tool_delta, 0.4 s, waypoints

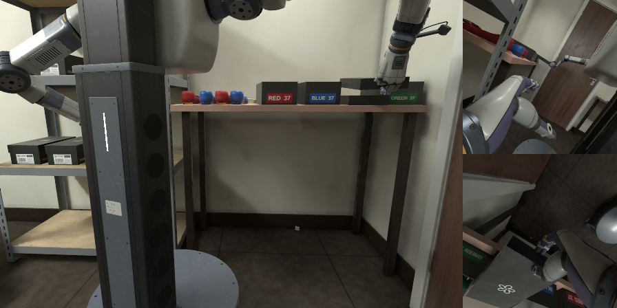R 534 -51 945, 12 31 94, -3 95 -31, 29, tips 14 26 124, 23 69 125, 7 71 126, -10 43 56, -22 41 51. L -385 90 1004, 63 24 -74, -77 34 -54, 96, tips 15 12 123, 21 -106 124, 4 -106 125, -13 -107 122, -28 -104 102. Base. Camera 854, 0 21 98, 100 0 0

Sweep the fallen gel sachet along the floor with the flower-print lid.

R495531417499497501485t508541481i498479493m499474488r500500500l501500500 L500500500 B500500500
